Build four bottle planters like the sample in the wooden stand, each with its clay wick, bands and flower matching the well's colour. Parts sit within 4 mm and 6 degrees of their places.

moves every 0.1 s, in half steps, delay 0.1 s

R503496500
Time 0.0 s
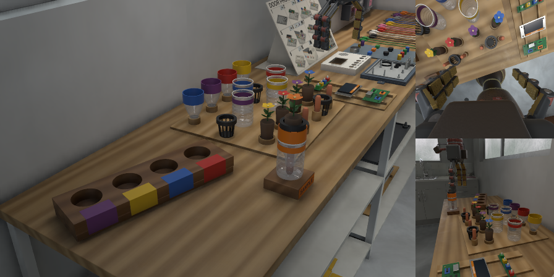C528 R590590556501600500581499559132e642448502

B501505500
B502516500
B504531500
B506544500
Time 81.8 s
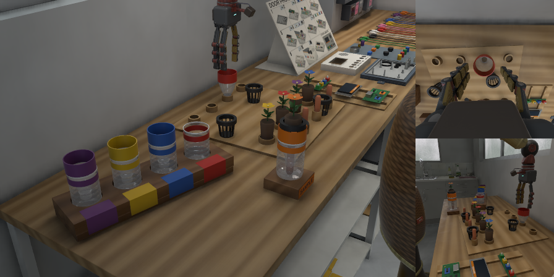C528 R515616605500600500554500584082e575500531

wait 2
R503508497
R503520497
R503534497
R501538499
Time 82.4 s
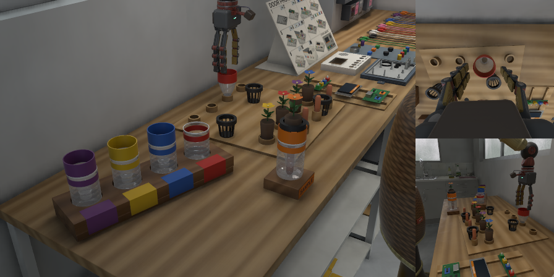C528 R515619605500600500554500584082e575501531

R503534497
R504522499
R504508499
hold
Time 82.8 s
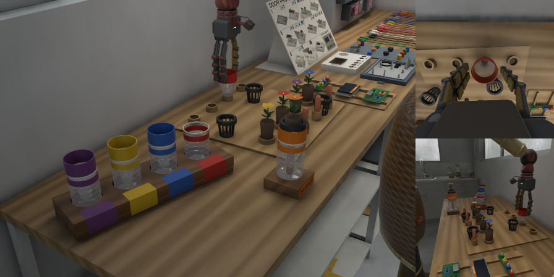C528 R515626605500600500554500584082e574505532

hold
R503496500500500500472
hold
hold
hold
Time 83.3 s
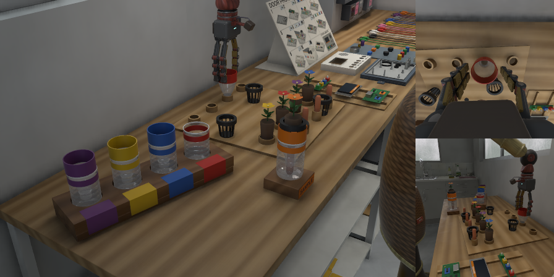C528 R515627605500600500554500584082e574506533

hold
R503496497
hold
hold
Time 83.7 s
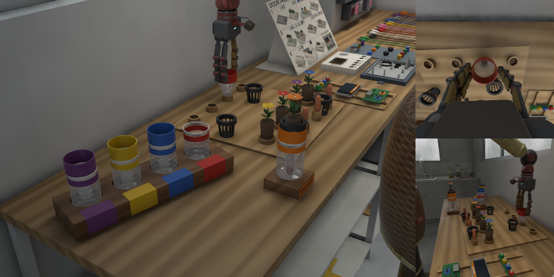C528 R515627605500600500554500584064e574506533

hold
hold
R503494500
R503482500
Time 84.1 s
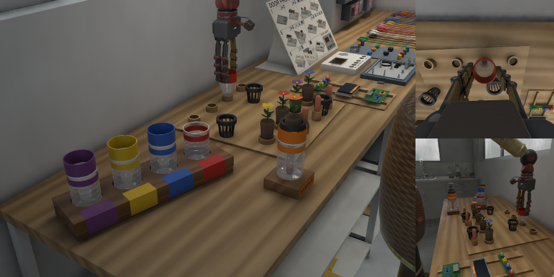C528 R515626605500600500554500584058e574506533

R503464497
R503450497
R502448490
R498452470499504501500
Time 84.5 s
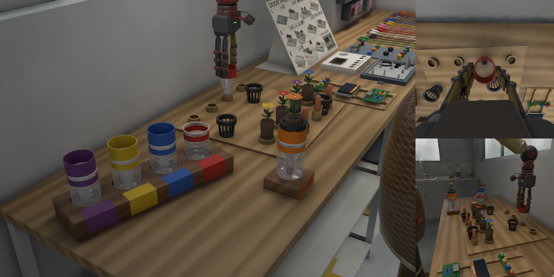C528 R515621605500600500554500584056e575502531

R491456444499506501500
R485460420500508500500
R480462403500508500500
R481468394499508499500
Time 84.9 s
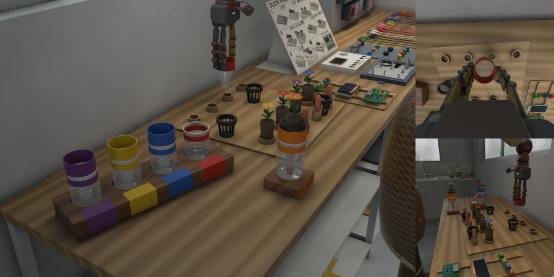C528 R512611592500600500558500582056e575489521

R479470395499510499500
R481474397499510499500
R479474395499510501500
R481474394499510501500
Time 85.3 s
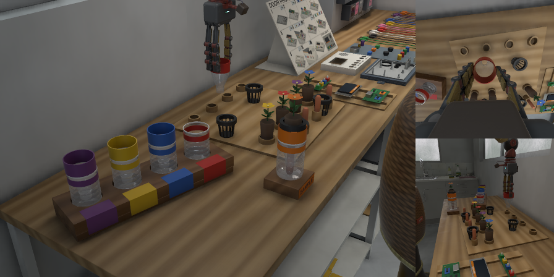C528 R507606570500600501563499577056e574479509

R479472395497510500500
R481474394497510500500
R479474395497510500500
R479472395497510500500
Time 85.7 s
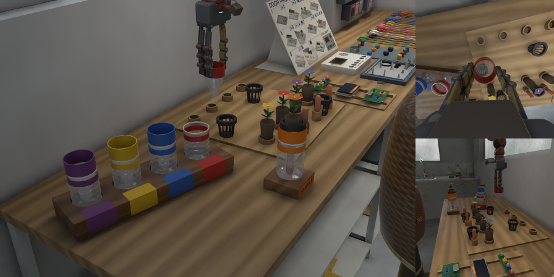C528 R502601548500600501569500573056e574471496

R479472395499510499500
R479474395500508500500
R479476395499508501500
R481476394499510501500
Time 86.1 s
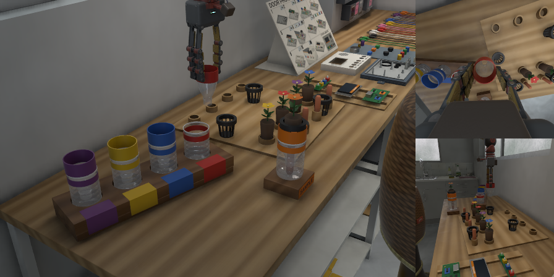C528 R497596526500600501573499568056e575466485

R481480397497510500500
R480488403497510500500
R484500415497508500500
R491516441
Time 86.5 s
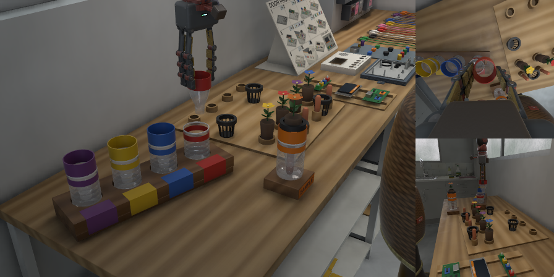C528 R493594507500600501578500563056e574464477

R498532470499502501500
R502546490
R501550499
R503546500
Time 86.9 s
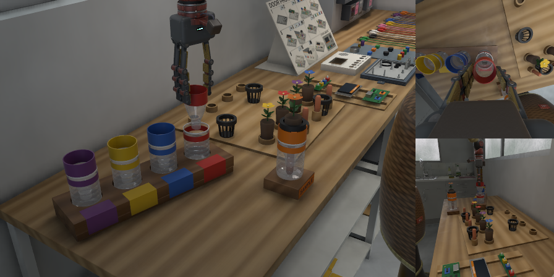C528 R491602499500600500579500561057e570468475

R503536500500500500500
R504518499
hold
hold
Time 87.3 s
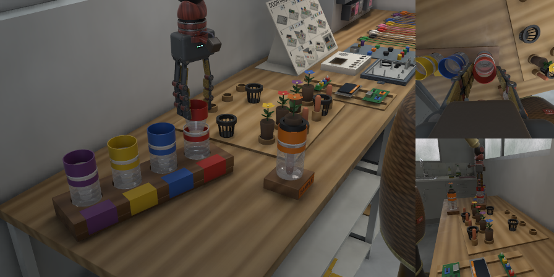C528 R491609499500600500579500561056e568470475

R504496499
hold
R501504499
R501514499
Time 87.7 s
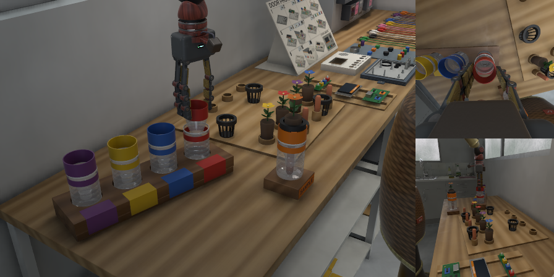C528 R491609499500600500579500561056e567470475

R504524499
R504526499
R503520500
R503514500
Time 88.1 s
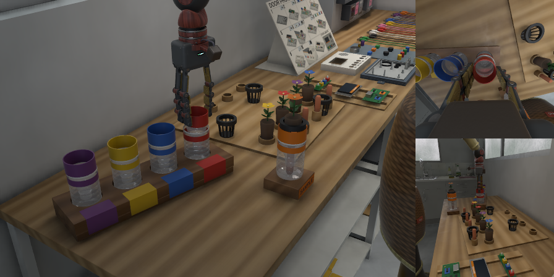C528 R491614499500600500579500561057e565473476

R503508500501500501519
hold
hold
Re481502506
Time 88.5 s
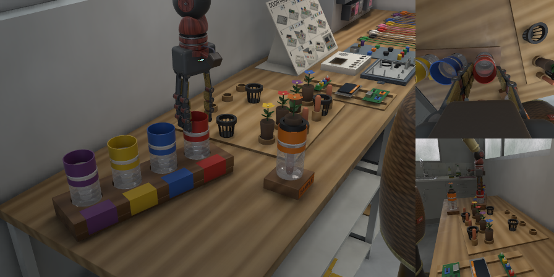C528 R491616499500600500579500561058e565474476

hold
hold
hold
hold
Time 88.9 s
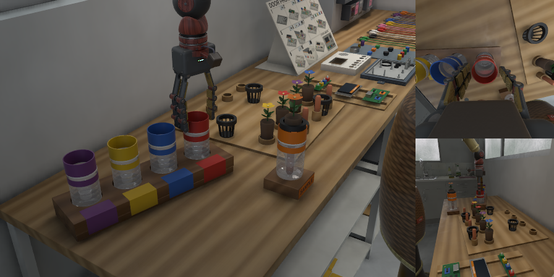C528 R491616499500600500579500561076e564473476

R504488499
R504472499
R506456500
R511448503
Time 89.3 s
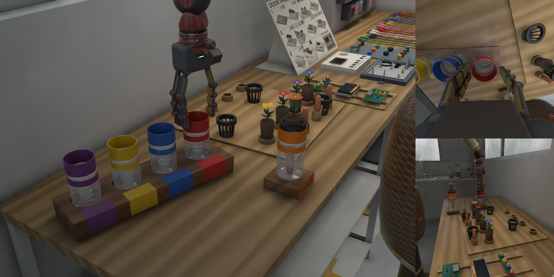C528 R491612499500600501579500561076e566471476

R532456509499496499460
R558468518499490499500
R583484528500488500500
R597498534500486500500
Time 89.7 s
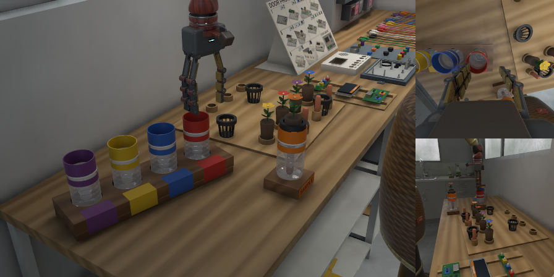C528 R502605502500600500576500565073e575464476

R604508536500484500500
R606514535501484499500
R603516534501484499500
R601516533500484497500
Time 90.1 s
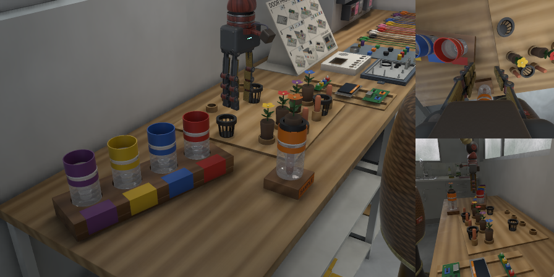C528 R521608509499600500569501573045e583460479

R603518534501484499500
R603522534501484499500
R599526533501486499500
R590530529501486499500
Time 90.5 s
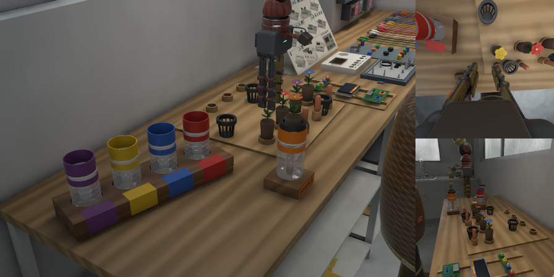C528 R544613517499600500559501581036e594458484

R570532521501490499500
R543532512501494499500
R519522507
R507510502
